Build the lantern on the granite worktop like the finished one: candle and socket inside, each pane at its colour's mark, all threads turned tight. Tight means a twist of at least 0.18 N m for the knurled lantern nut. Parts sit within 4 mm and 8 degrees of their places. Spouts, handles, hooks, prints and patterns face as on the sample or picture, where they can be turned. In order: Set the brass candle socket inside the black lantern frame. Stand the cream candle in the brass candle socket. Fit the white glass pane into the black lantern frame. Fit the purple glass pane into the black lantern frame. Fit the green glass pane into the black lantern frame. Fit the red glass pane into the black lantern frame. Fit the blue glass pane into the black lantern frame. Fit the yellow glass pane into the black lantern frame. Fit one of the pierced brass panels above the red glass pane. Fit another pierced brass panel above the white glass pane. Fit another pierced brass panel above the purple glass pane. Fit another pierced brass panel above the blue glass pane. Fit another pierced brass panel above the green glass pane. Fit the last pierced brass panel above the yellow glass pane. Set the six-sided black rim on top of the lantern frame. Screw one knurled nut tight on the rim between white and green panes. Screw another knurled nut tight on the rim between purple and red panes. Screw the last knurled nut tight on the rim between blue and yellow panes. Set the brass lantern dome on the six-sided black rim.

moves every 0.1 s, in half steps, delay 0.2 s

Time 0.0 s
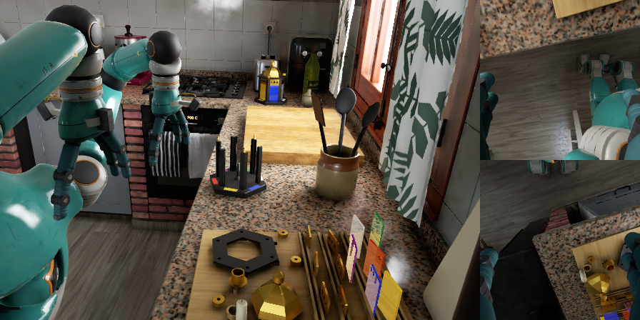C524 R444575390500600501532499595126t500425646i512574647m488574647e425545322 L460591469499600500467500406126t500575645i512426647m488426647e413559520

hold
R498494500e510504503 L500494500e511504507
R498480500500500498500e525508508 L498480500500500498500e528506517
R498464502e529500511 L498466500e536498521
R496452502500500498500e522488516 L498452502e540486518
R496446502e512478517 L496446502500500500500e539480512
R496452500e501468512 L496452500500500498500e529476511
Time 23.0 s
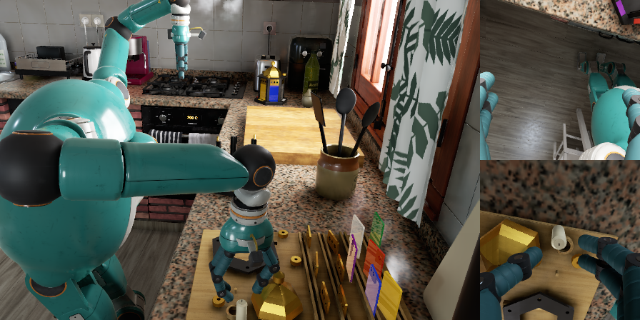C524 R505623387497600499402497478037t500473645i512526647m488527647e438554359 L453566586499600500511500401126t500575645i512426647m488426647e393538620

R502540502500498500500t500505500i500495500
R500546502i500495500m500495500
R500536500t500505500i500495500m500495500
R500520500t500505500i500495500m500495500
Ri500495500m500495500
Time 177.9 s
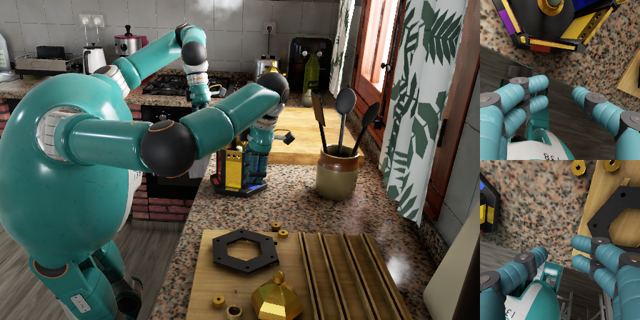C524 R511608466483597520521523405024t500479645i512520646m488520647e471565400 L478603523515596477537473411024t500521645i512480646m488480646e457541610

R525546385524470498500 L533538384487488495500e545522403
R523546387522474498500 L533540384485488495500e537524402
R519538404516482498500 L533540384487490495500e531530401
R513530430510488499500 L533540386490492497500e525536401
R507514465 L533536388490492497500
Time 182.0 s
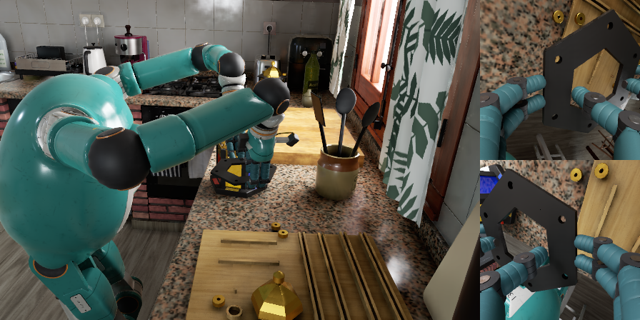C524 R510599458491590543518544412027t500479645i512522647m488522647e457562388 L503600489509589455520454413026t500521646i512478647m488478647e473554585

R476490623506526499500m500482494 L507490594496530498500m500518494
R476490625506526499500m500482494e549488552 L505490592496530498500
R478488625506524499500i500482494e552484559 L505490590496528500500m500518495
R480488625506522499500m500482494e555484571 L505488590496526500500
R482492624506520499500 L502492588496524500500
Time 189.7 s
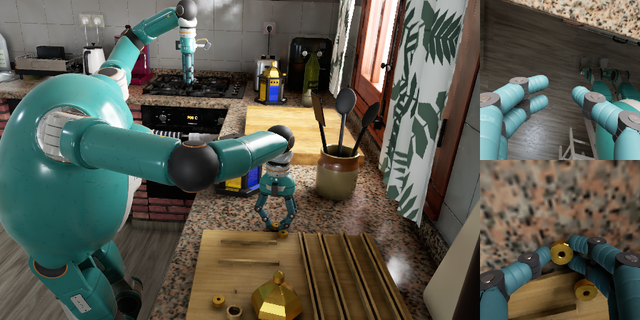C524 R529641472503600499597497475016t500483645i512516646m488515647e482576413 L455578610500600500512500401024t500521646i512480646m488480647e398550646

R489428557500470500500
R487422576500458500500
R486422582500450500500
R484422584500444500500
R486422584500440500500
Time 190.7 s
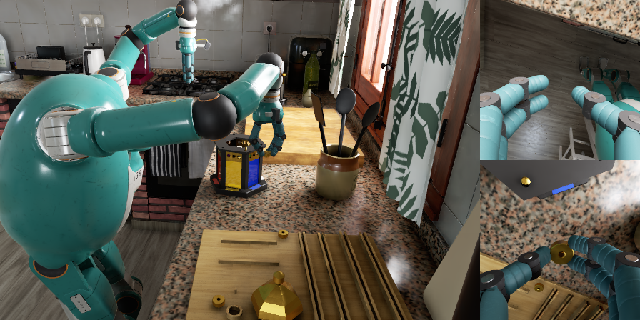C524 R522603509503600501583497555016t500483645i512516646m488515647e489561439 L455578610500600500512500401024t500521646i512480646m488480647e398550646

R480482606500446500500
R485492590500458500500
R489496571502472498500e491510571
R493498549502482498500e497534555
R496502522e501530528
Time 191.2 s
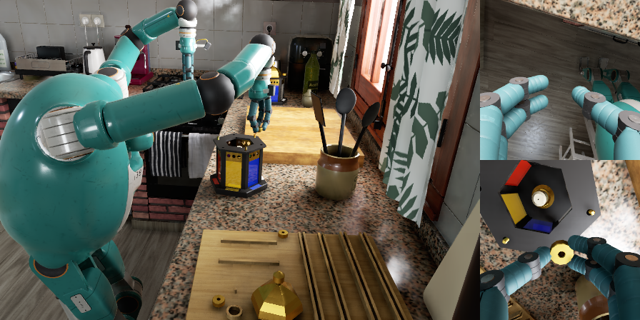C524 R517596536501600501548498588016t500483645i512516646m488515647e488555466 L455578610500600500512500401024t500521646i512480646m488480647e398550646

hold
hold
hold
hold
R500490498
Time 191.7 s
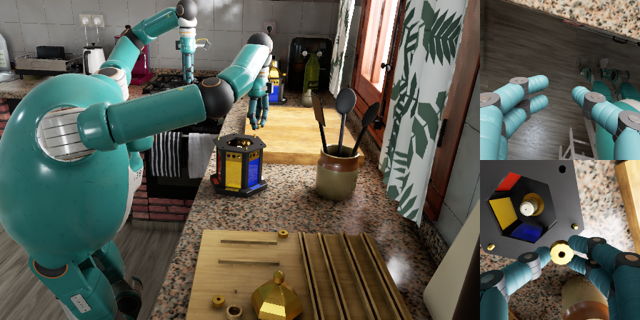C524 R516596540501600502543497590016t500483645i512516646m488515647e487560474 L455578610500600500512500401024t500521646i512480646m488480647e398550646

R502486498
hold
hold
hold
R497510514500510500500e495492509
R495522527500518502500e492490519
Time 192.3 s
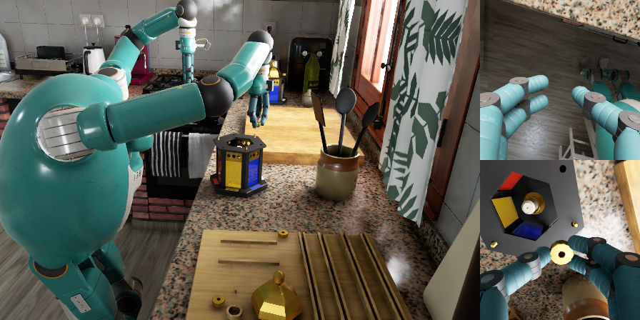C524 R517594540501600502543497590016t500483645i512516646m488515647e487559474 L455578610500600500512500401024t500521646i512480646m488480647e398550646

R493524533500520502500
R495524531500520500500
R498514518
hold
hold
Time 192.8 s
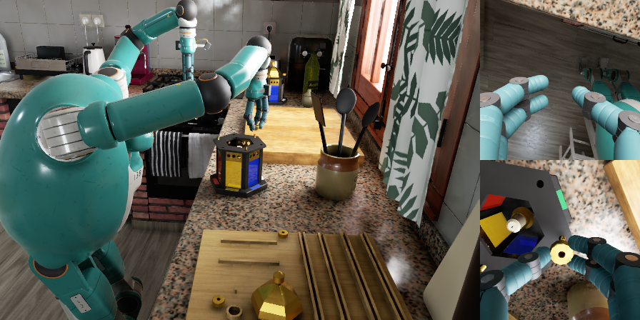C524 R516599546501600502556498583016t500483645i512516646m488515647e485559479 L455578610500600500512500401024t500521646i512480646m488480647e398550646

R500506498
R498514498498500500500
R500516498
R500514500t500510497i500492497
R500514500
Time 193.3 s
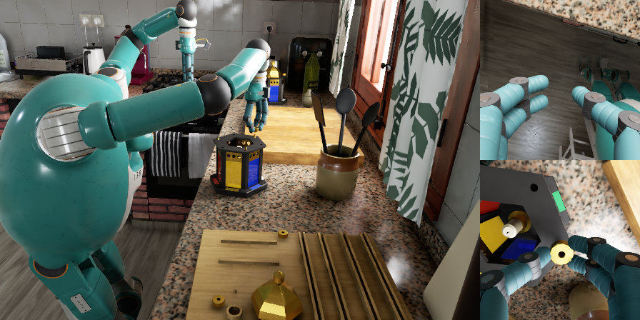C524 R515601547501600501557498582016t500483645i512516646m488515647e485560479 L455578610500600500512500401024t500521646i512480646m488480647e398550646

R500514500
hold
hold
R498502500500544502500t500512495i500491497m500490497 L500500500
R498502502500588502500t500514494i500490496m500489496
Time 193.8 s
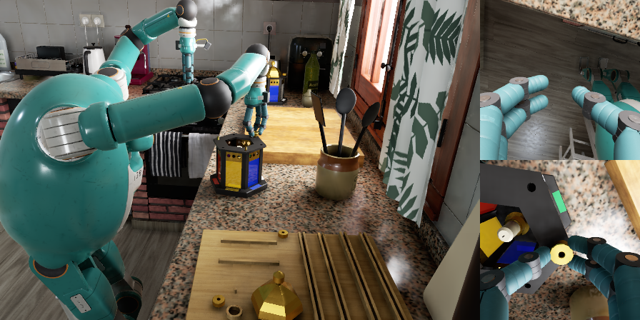C524 R515604547501600501557498582016t500483645i512516646m488515647e486561479 L455578610500600500512500401024t500521646i512480646m488480647e398550646

R498502502500602500500i500489496
R498502502500604500500
R500500502498606502500
R500500502498604502500
R500502502500604500500
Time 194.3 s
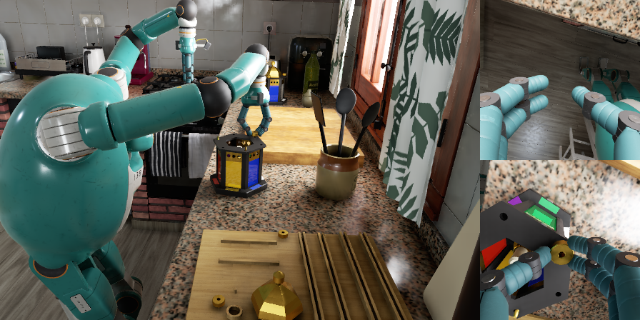C524 R515604547502600500597498525015t500483645i512516646m488515646e486561479 L455578610500600500512500401024t500521646i512480646m488480647e398550646

R500502502500604500500
R500502502500604500500
R500502502500604500500
R502502500500604502500
R502502500500604502500
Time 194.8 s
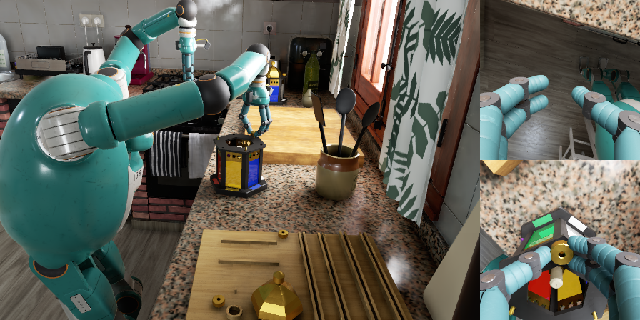C524 R515604547501600499575499434015t500483645i512516646m488515646e485560481 L455578610500600500512500401024t500521646i512480646m488480647e398550646

R502502500498602500500
R502502500498604500500
R502502500500604500500
R502502500500604500500
R500502498500604500500
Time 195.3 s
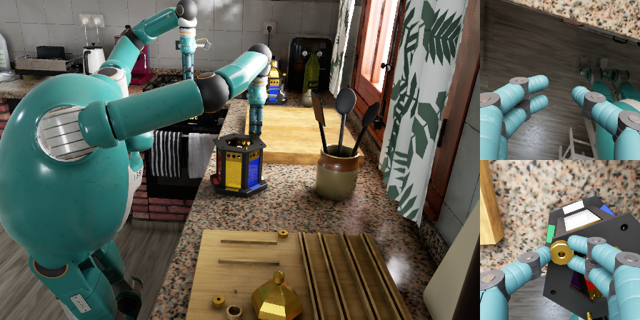C524 R516604548499600498487498401015t500483645i512516646m488515646e484559482 L455578610500600500512500401024t500521646i512480646m488480647e398550646

R500502498500604500500
R500502498500602502500
R500502498500602502500
R500502498498604500500
R500502498498604500500
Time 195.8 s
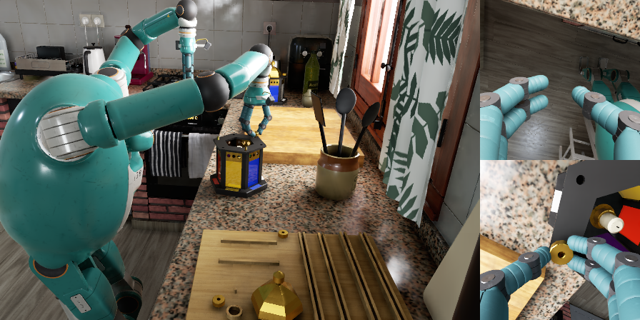C524 R516604547498600500410498456015t500483645i512516646m488515646e484558481 L455578610500600500512500401024t500521646i512480646m488480647e398550646

R500502498500604500500
R498502498500604500500
R498502498500604502500
R498502498500604502500
R498502498500604500500
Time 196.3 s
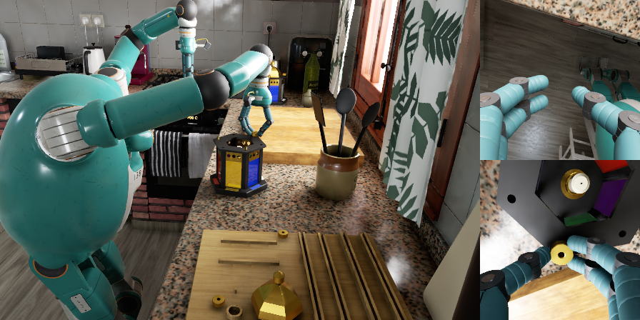C524 R516604547499600501413498550015t500483645i512515646m488515646e485556479 L455578610500600500512500401024t500521646i512480646m488480647e398550646

R498502500498604500500
R498502500498602502500
R498502500500596502500
R498502500500560500500
R498502500500522500500
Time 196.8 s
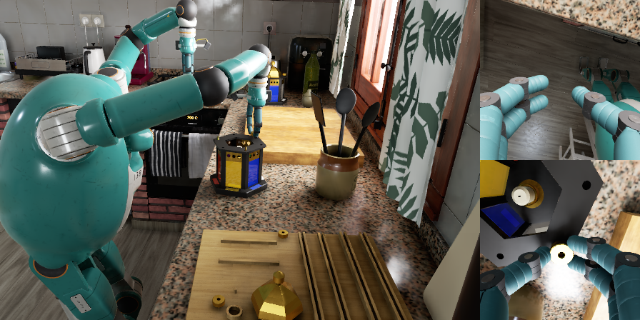C524 R516604547500600501493499600015t500483645i512515646m488515646e484554479 L455578610500600500512500401024t500521646i512480646m488480647e398550646

hold
hold
R500500500500496500500t500511496i500492497m500492498
R500498502498494500500t500504499i500497499m500497499
R500496502498492500500t500499500i500501500m500501500
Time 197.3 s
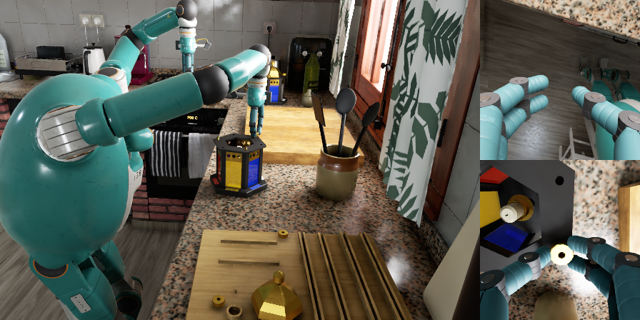C524 R516604547500600502521498598015t500483645i512515646m488515646e484553478 L455578610500600500512500401024t500521646i512480646m488480647e398550646

R500496502498486500500t500498500i500502500m500502500
R500496502498452500500t500497500i500503500m500504500
R500496502500416500500t500497500i500504500m500505500
R500500500502400500500t500495499i500505500m500506500
R500502500500396500500t500496500
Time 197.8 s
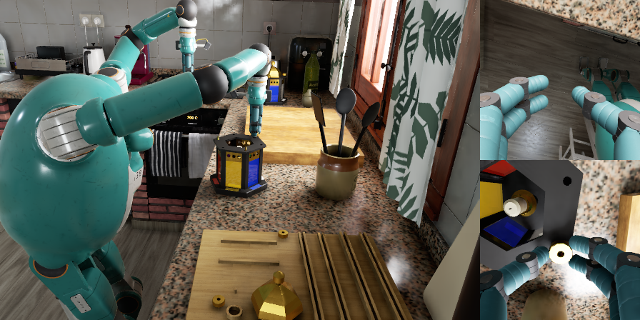C524 R516604547500600500502500600020t500480646i512518646m488517647e484554480 L455578610500600500512500401024t500521646i512480646m488480647e398550646

R502500500500396500500t500498500m500503500
R500500500500394500500
R500502500500394500500
R500502500500396500500
R500500500502396500500
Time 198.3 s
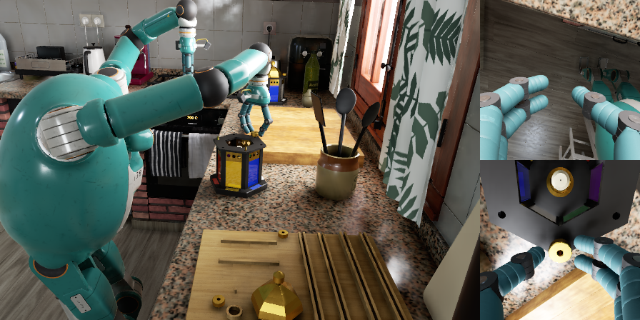C524 R516603547499600500419499558030t500476646i512522646m488523647e484555480 L455578610500600500512500401024t500521646i512480646m488480647e398550646

R500500500502396498500
R500500500502396498500
R500500500500396500500
R500500500500396500500
R500500500500396500500
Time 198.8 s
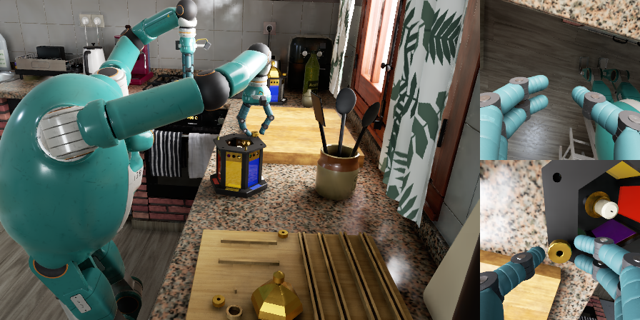C524 R516604547500600501407500464030t500476646i512523646m488523647e485557480 L455578610500600500512500401024t500521646i512480646m488480647e398550646

R500500500500396500500
R500500500502394500500
R500500500502394500500
R500500500500396498500
R500500500500396498500
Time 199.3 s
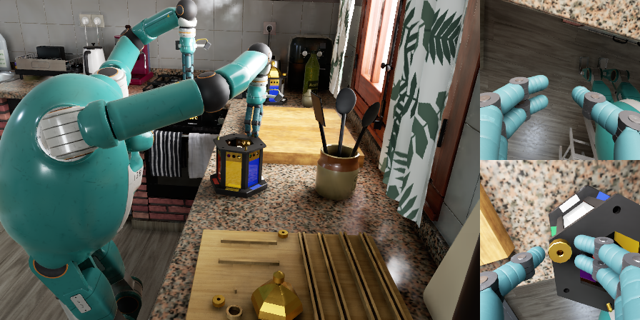C524 R516604547499600500479500402030t500476646i512523646m488523647e485558480 L455578610500600500512500401024t500521646i512480646m488480647e398550646

R500500500502396500500
R500500500502396500500
R500500500500396500500
R500500500500396500500
R500500500500396500500
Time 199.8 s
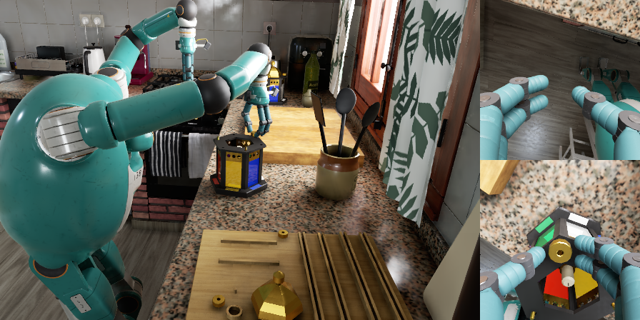C524 R516604547499600500570501428030t500476646i512523646m488523647e485559480 L455578610500600500512500401024t500521646i512480646m488480647e398550646

R500502500500396500500
R498502500502394500500
R498500500502394500500
R500498500500396498500
R502500500500396498500
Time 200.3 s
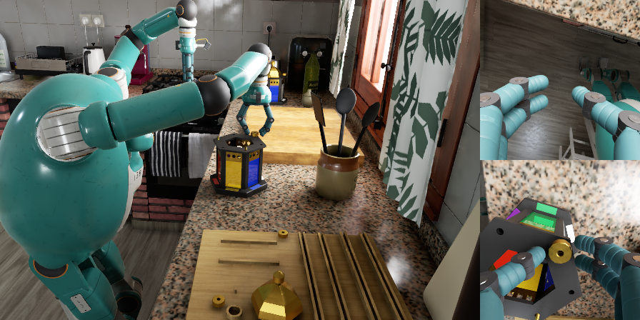C524 R515604547499600500598501519030t500476646i512523646m488523647e485560480 L455578610500600500512500401024t500521646i512480646m488480647e398550646

R500500500500402500500
R500500500500440500500
hold
hold
R500500500500500500500
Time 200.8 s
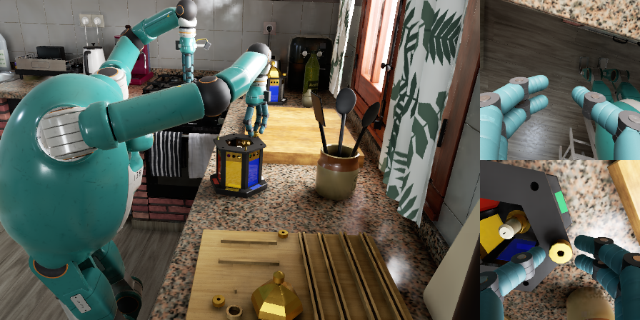C524 R516604547500600500551500586030t500476646i512523646m488523647e485561480 L455578610500600500512500401024t500521646i512480646m488480647e398550646

hold
Rt500504500i500497501m500495500
R500502500500502500500t500512500i500489501m500488500
R500504500500504500500i500489500
R500504500500506500500t500503499i500498499m500498499
R500502502500506500500t500505497i500499498m500497498
R500504502500506502500t500511494i500495496m500492495
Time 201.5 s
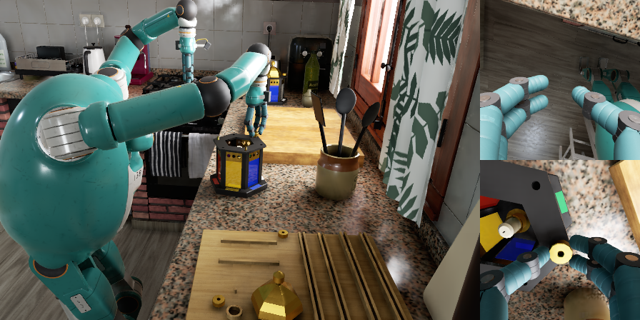C524 R515604547500600500551500586017t500482646i512516647m488516648e485561480 L455578610500600500512500401024t500521646i512480646m488480647e398550646

R500502500500506500500t500514494i500492497m500490496
R500500502500506500500i500493497
R500500502500512500500t500514495i500492498m500489497
R500500502500546500500
R500500502500584500500
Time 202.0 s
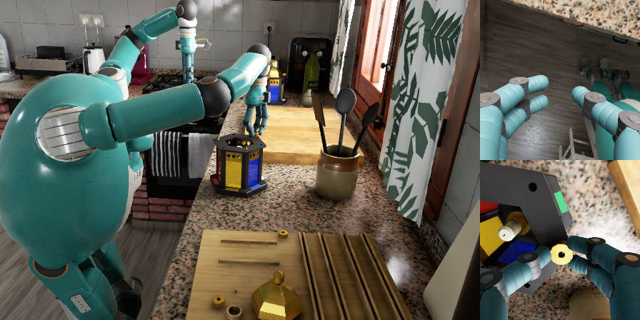C524 R515604547499600500556501583015t500483645i512515645m488516646e485561480 L455578610500600500512500401024t500521646i512480646m488480647e398550646

R500500502500600500500i500492497
R500500502500602500500
R500500500500604500500
R500500500500602500500
R502500500500602502500
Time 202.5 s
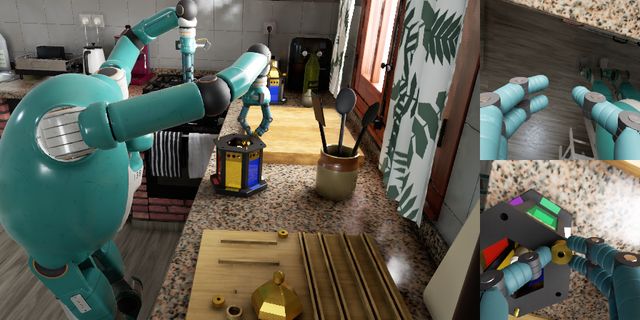C524 R515604547500600500597500526015t500483645i512514646m488516646e485560480 L455578610500600500512500401024t500521646i512480646m488480647e398550646

R502500500500604502500
R502502500498604500500
R500502500498602500500
R500500500500602500500
R500500498500602500500
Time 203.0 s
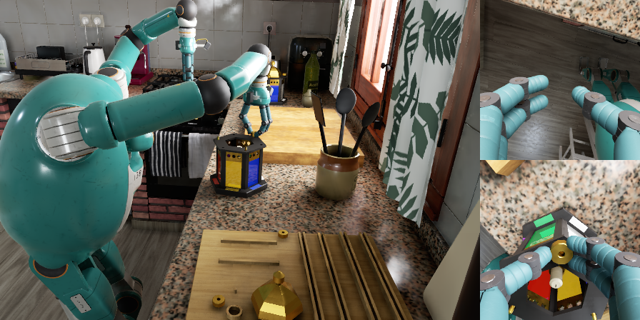C524 R515604547499600500576501435015t500483645i512514646m488516646e485559480 L455578610500600500512500401024t500521646i512480646m488480647e398550646

R500500498500602500500
R500500498500604502500
R500502498498602502500
R498502498498602500500
R498500498498602500500e500504498
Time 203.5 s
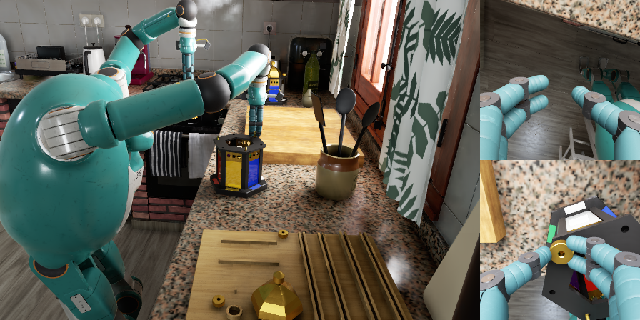C524 R516604548500600501489501401015t500483645i512515646m488515646e485558480 L455578610500600500512500401024t500521646i512480646m488480647e398550646

R498502498500604502500
R498502498500604502500
R498500500498602500500
R498502500498602500500
R496502500500602500500
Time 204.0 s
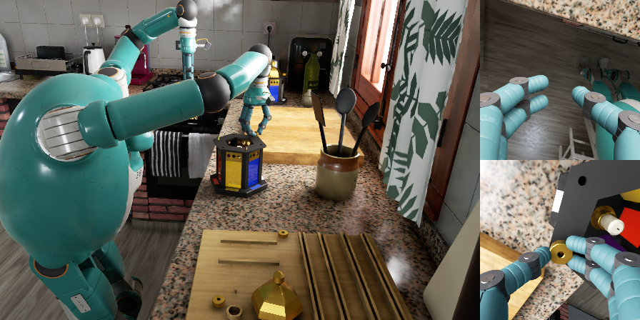C524 R516604547499600501412500453015t500483645i512514645m488515646e485558480 L456578610500600500512500401024t500521646i512480646m488480647e398550646

R496502500500602502500
R498502500500602502500
R498502500498602500500
R496502502498602500500
R498502502500604502500
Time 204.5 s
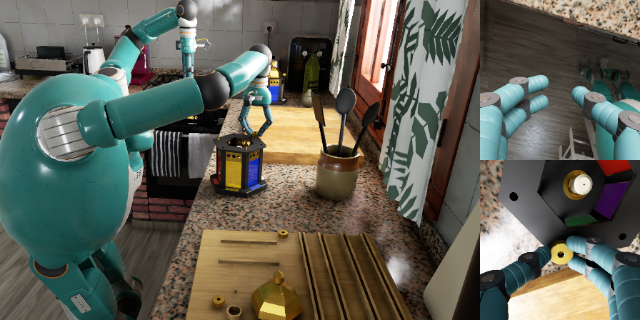C524 R516604547500600500411499546015t500483645i512514645m488515646e485557480 L456578610500600500512500401024t500521646i512480646m488480647e398550646

R498502502500602502500
R498502502500602500500
R498502502500596500500
R498502502500560500500
hold
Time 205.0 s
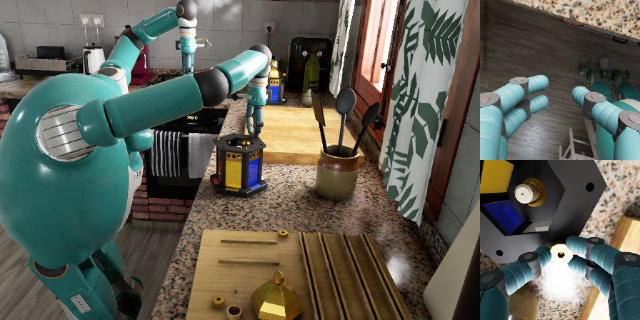C524 R516604547500600500488500599015t500483645i512514645m488515646e484555480 L455578610500600500512500401024t500521646i512480646m488480647e398550646

hold
hold
R500500502t500507497i500496498m500495498
R500498502500494500500t500499500i500499500m500499500
R500498502500492500500t500498500i500501500m500501500
R500496502500486500500t500498500i500503500m500503500
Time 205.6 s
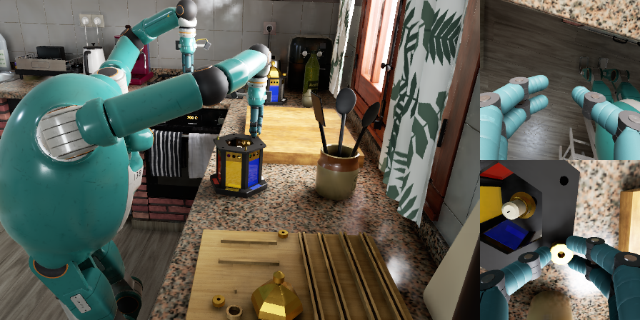C524 R516604547500600500515500599015t500483645i512514645m488515646e484554480 L455578610500600500512500401024t500521646i512480646m488480647e398550646

R500496500502454500500t500497500i500504500m500504500
R500498500502416500500t500496500i500506500m500507500
R500500500500400500500t500496500i500505501m500505500
R500502500500398500500i500504501
R500502500500398500500t500499500i500503501
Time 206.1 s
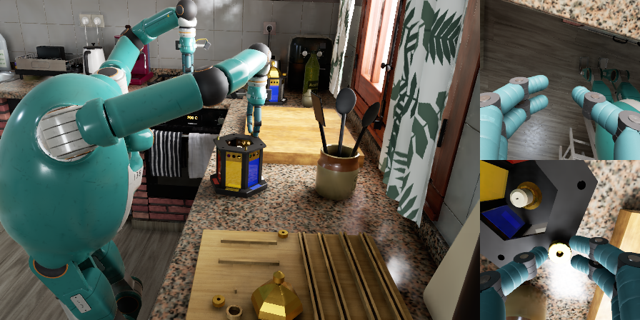C524 R516604547500600501478499598024t500478646i512518646m488520647e484555480 L455578610500600500512500401024t500521646i512480646m488480647e398550646

R500500500500398500500
R500500500500396500500
R502500500502396498500
R502500500502396498500
R500500500500398500500
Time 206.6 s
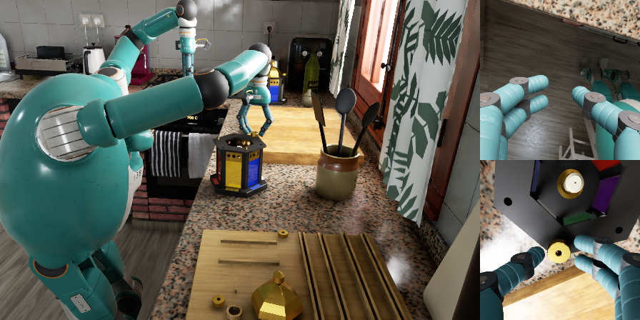C524 R515604547499600500407499537030t500475646i512523647m488523647e484556480 L455578610500600500512500401024t500521646i512480646m488480647e398550646

R500500500500398500500
R500500500500396500500
R500500500500396500500
R500502500502398500500
R500500500502398500500
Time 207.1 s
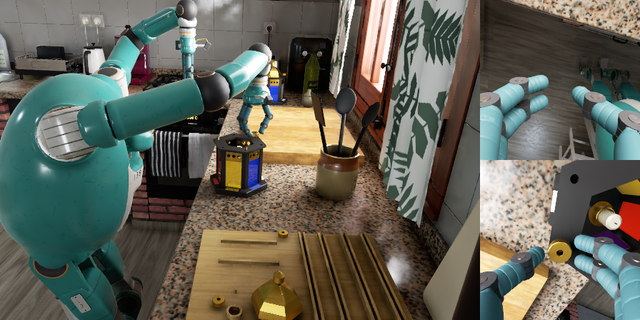C524 R516604547499600500417499444030t500475646i512523647m488523647e485558480 L455578610500600500512500401024t500521646i512480646m488480647e398550646

R500500500500398498500
R498500500500396498500
R498500500500396500500
R500500500502398500500
R500500500502398500500
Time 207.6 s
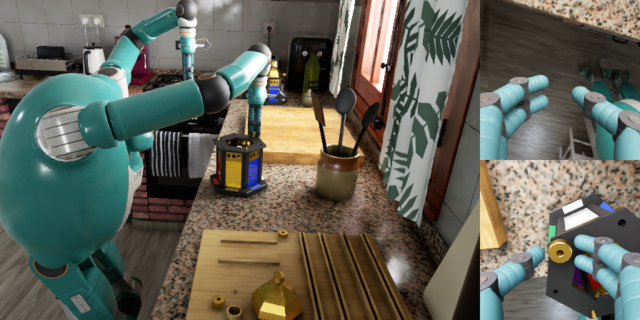C524 R515604547500600500500500400030t500475646i512523647m488523647e485559480 L455578610500600500512500401024t500521646i512480646m488480647e398550646

R502500500500396500500
R500500500500396500500
R498500500500398500500
R500500500502398500500
R500502500502398500500
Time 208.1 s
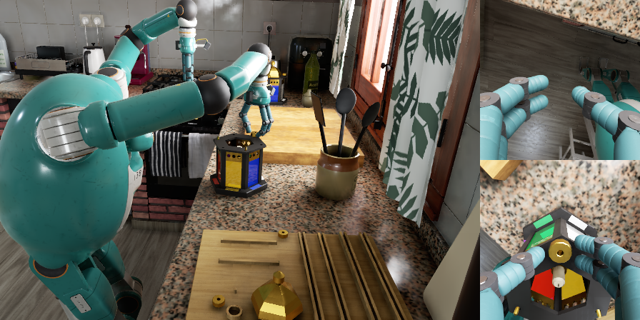C524 R515604547499600500583501444030t500475646i512523647m488523647e485560480 L455578610500600500512500401024t500521646i512480646m488480647e398550646

R500502500500396498500
R500500500500396498500
R500498500500396500500
R500500500500398500500
R500500500500404500500
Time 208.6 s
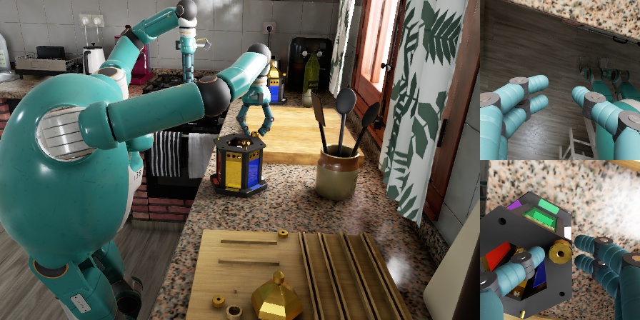C524 R515604547500600500593500537030t500475646i512523647m488523647e485561480 L455578610500600500512500401024t500521646i512480646m488480647e398550646

R500500500500440500500
hold
R500500500500496500500
hold
hold
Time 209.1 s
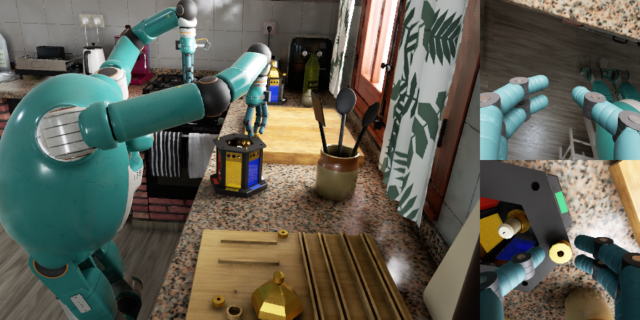C524 R515604547500600500551500586030t500475646i512523647m488523647e485561481 L455578610500600500512500401024t500521646i512480646m488480647e398550646

R500502500500504500500t500505500i500496500m500496500
R500504500500506500500t500512500i500488500m500488500
R500504500500506500500t500507500i500494500m500494500
R500502500500506500500t500509497i500493498m500493498
R500502502500506500500t500518491i500487494m500488494
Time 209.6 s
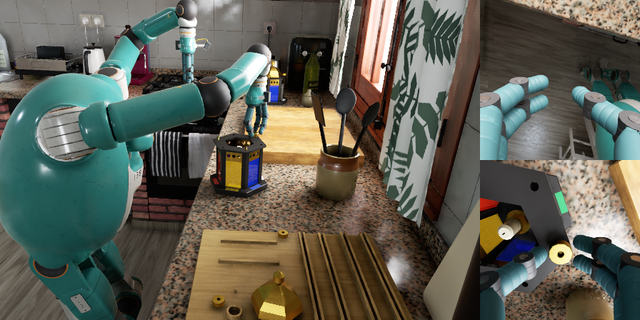C524 R515604547500600500553500585023t500480646i512519647m488519647e485561480 L455578610500600500512500401024t500521646i512480646m488480647e398550646

R500500502500506500500t500529483i500478489m500478489
R500500502502506500500t500530482i500478489m500478489
R500498502502512500500t500531483i500477490m500477490
R500498502500548500500t500530483
R502498502500588500500
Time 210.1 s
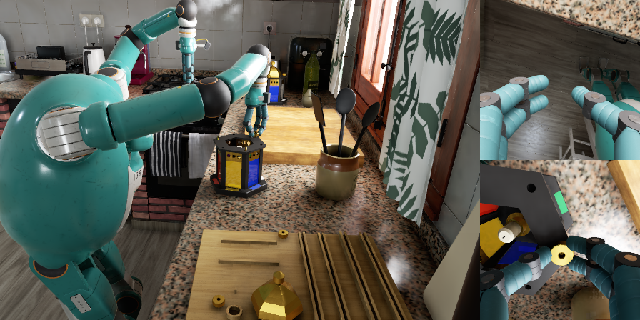C524 R515605547500600500557500582013t500484644i512514645m488514645e485561480 L455578610500600500512500401024t500521646i512480646m488480647e398550646

R502498502500608500500
R502498502500612500500
R502498502500612500500
R502498500500610502500
R502498500500610502500
